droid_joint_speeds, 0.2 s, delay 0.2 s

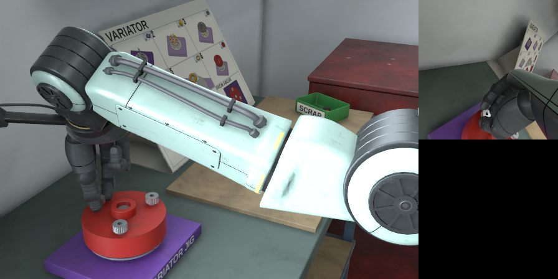R joints -9 22 85 -34 -91 63, 681 -10 892, 1 1 -100, 51 -86 0, 10, tips 19 42 148, 31 70 149, 8 71 149, -14 51 67. Torso joints 703. Camera 237 451 1278, 44 -79 -43, -88 -48 0

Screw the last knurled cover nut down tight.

[0.04, -0.10, 0.21, 0.06, 0.14, -0.35, 0.90, -0.003, -0.013, 0.002, 0.000, 0.008, 0.003, 0.000, 0.008, 0.003, 0.000, 0.000, 0.000, 0.000]
